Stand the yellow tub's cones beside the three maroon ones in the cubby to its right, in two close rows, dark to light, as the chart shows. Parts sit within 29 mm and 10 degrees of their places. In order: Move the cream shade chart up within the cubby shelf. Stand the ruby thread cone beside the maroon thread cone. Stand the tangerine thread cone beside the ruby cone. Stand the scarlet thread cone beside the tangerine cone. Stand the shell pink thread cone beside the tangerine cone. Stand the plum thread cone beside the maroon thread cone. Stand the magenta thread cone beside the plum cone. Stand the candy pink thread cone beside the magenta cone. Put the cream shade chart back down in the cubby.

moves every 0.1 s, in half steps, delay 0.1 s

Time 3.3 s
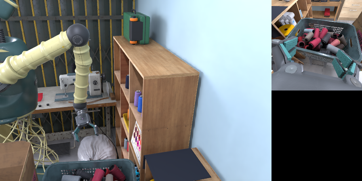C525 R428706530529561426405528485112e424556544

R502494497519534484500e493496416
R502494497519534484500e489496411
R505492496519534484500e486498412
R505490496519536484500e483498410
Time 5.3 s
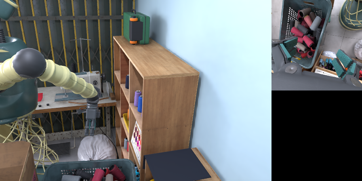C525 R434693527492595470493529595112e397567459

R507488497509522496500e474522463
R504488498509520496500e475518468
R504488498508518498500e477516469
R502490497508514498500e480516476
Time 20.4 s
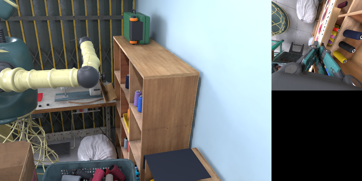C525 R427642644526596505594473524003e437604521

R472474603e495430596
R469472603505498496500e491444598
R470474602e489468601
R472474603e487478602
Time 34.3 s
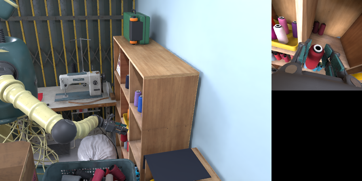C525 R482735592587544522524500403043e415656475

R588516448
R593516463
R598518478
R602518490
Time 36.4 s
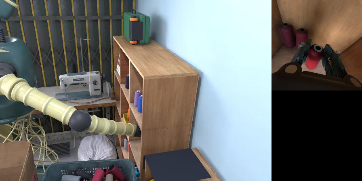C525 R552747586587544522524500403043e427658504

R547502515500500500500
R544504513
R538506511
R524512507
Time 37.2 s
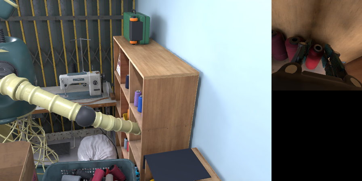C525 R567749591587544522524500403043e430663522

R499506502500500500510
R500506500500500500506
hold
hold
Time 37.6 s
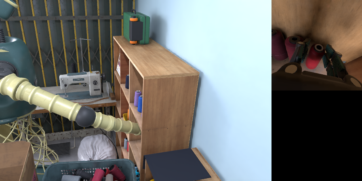C525 R567750591587544522524500403052e430664522

hold
hold
hold
hold
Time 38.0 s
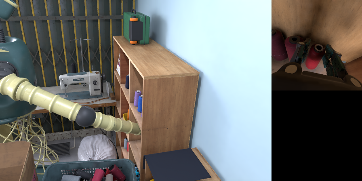C525 R567750591587544522524500403049e430664522

R479492496
R459484491
R442478483
R432478481
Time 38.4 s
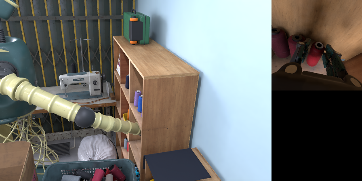C525 R563748590587544522524500403049e429661516

R417478482
R404480484
R395482485
R392484485
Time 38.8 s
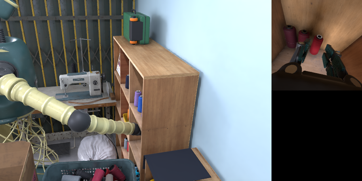C525 R545744586587544521524500403049e426656497

R391486487
R391486487
R390486489
R389484493
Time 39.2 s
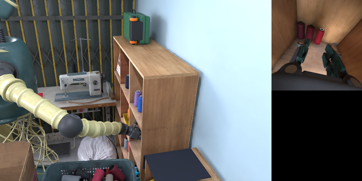C525 R521740583587544522524500403049e420653481

R389486505
R391486517500498500500
R396488535
R403490551
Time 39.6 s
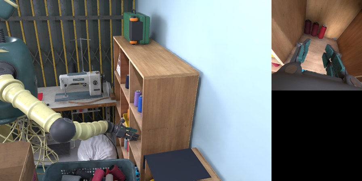C525 R497737583587544522525500403049e414652471

R413492569
R425494583e518532547
R440496594
R452498602
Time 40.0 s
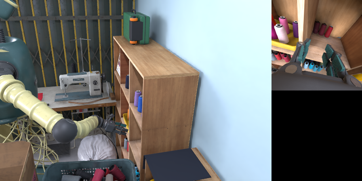C525 R478735597587544523525500403049e416657477

R462498608
R468500609
R471500609
R472500607
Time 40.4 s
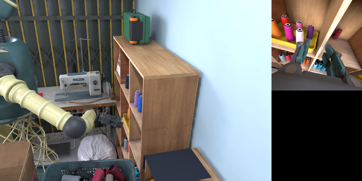C525 R470735620587544522525500403049e423663496

R472498607
R474498608
R472500610500498500500
R471500609e500530599
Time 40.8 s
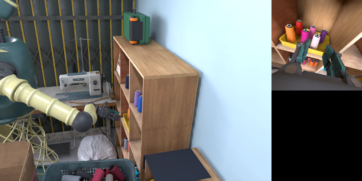C525 R464735644587544522525500403049e427669518

R474500608
R482500606
R504500604
R531504594
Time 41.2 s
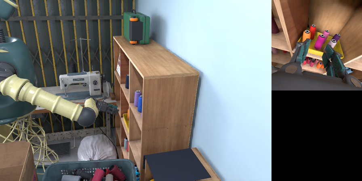C525 R459735667587544523525500403049e427674541

R552504567
R560504539
R550502519
R533500508
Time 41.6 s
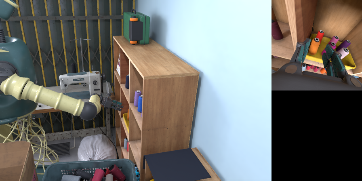C525 R468736683587544522525499403049e426674556

R515500502
R506500499
hold
hold
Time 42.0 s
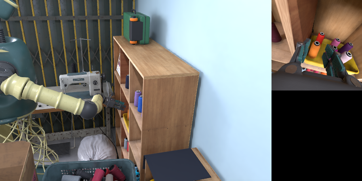C525 R472736684587544523526500403049e426673557

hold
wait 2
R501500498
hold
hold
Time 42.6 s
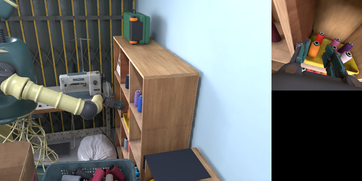C525 R473736684587544523526500403049e426673556

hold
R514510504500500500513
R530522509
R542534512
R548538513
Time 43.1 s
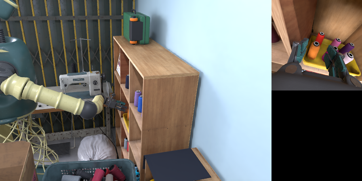C525 R476738685587544523526500403063e426674558

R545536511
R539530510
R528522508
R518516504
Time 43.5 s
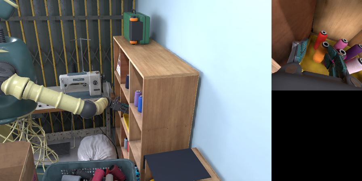C525 R486746687587544523526499403063e424676563

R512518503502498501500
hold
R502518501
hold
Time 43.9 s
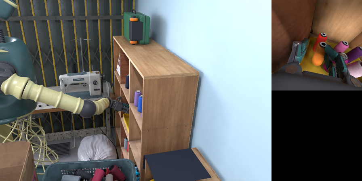C525 R489746688588542523526499403061e423676565

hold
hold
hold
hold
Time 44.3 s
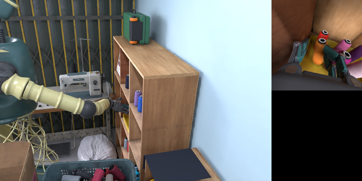C525 R489748688587543524526500404059e423677565

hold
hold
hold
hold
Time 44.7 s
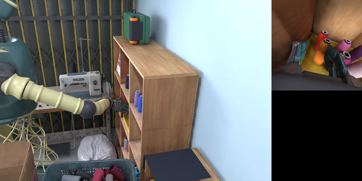C525 R489748688587543524526500404062e423677564

hold
R494498499502502501500
R488494497
R483492497502500501500
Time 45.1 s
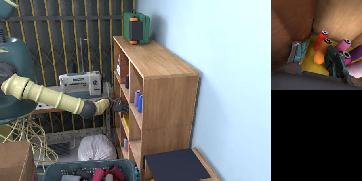C525 R488748688587544523526501403062e423677564

R483492497
R484492495499500502500
R484492495
R486492496
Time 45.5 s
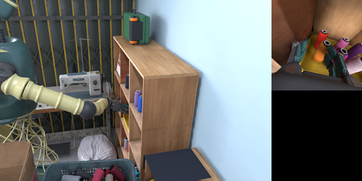C525 R485746687586544524526501403062e424676562

R483492497
R483490497
R482488496499500502500
R480482495
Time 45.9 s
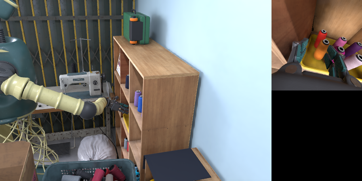C525 R481744686586545524526501403062e424676560

R479478492
R477474484
R478470479
R485474479
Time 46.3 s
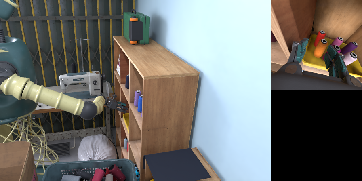C525 R476740684586545524526501403062e426674556

R491482480
R495490490
hold
hold
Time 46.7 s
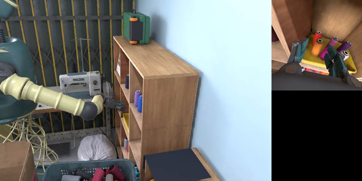C525 R474736680586546524526501403062e427672552

hold
R509502501500504500487
R517502503498510499500
R524502507498518499500
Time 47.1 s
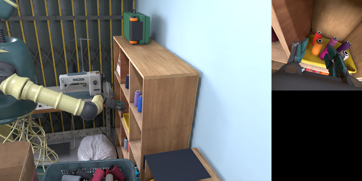C525 R474736680586545522525501403061e427672553

R530504512499524497500
R535504512499526497500
R533504511501524498500
R528504508500522500500
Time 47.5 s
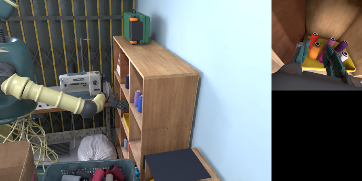C525 R481736682589544508509500400049e425674563

R525504506500520500500
R517500506501514498500
R510500504499508497500
R504500500498504499500
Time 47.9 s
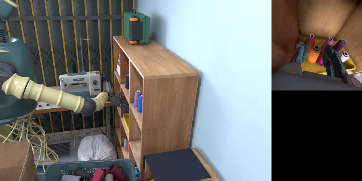C525 R487737684590544496495501400049e422676572

hold
hold
hold
hold
R512506500
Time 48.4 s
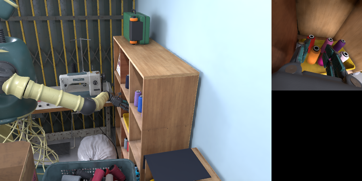C525 R487737684590544494493500400049e421676573

R522514499
R524520499
R522522499502500501500
R517522499
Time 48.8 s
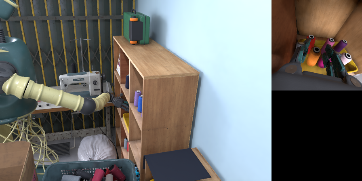C525 R491740684590544494493500400049e420677575

R511520497
R508520498500500500500
R510520499
R507518500
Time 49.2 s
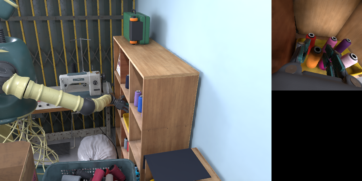C525 R494745683590544494493500400049e419678576

R504514500
hold
hold
hold
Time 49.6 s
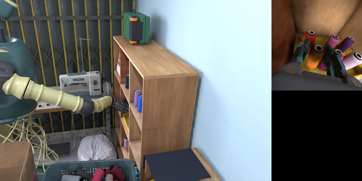C525 R495748683590544494493500400049e418679577

hold
R500500500500500500480
hold
hold
hold
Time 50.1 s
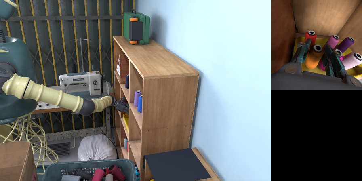C525 R495748683590544494493501400044e418679577

hold
hold
R501480503
R501458506e510486492
R499438506e515478491
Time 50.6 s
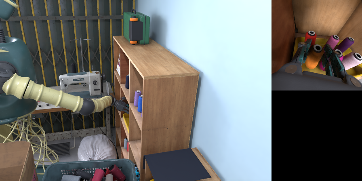C525 R495746683590544494493500400043e419679577

R486432503498500499500e518474485
R458442495e517482475
R428460487
R407480480500500500500
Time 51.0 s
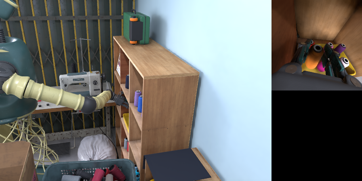C525 R491733684590544494493500400043e422674573

R399494473
R399502466
R405504456498500499500
R428504434
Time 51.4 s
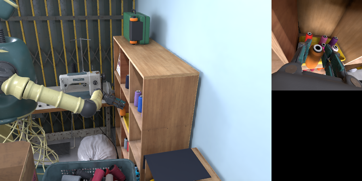C525 R470730678590544495494500400043e423676564

R456504412500500500500
R488506397
R514506393500500500500
R524504395
